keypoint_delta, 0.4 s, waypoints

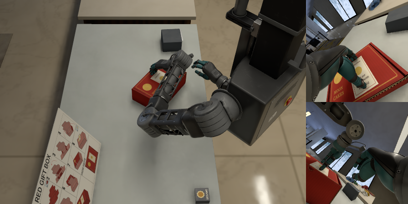R 223 1254 1256, -59 46 67, -40 -88 25, 19, tips 15 30 124, 24 64 125, 6 64 125, -10 40 66. L 61 1318 1270, -4 100 3, 78 5 -62, 87, tips 15 4 125, 21 -99 126, 4 -98 125, -13 -99 122. Base. Camera 1416, 1 77 64, 100 -1 0

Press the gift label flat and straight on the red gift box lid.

R501500499t500500500i500500500m500499500r500500500 L500505499499501500492497506t500502499i500501500m500499500r500500500 B500500500
